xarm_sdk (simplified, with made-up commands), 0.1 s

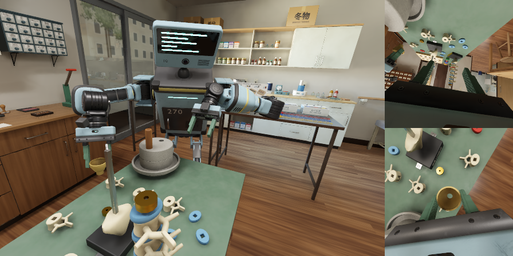R 676 -252 133, 34 10 -93, 30 -95 1, 52. L 562 87 217, 72 -30 -62, 38 92 1, 70. Base. Camera 1183 54 449, -94 1 -33, -1 100 4
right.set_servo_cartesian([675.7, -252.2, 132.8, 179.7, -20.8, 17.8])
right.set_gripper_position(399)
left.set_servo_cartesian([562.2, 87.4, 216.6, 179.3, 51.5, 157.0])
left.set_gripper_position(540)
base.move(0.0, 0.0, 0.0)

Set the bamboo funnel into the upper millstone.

right.set_servo_cartesian([635.1, -253.4, 169.1, 180.1, -20.7, 20.3])
right.set_gripper_position(324)
left.set_servo_cartesian([562.2, 87.6, 216.6, 179.3, 51.5, 157.0])
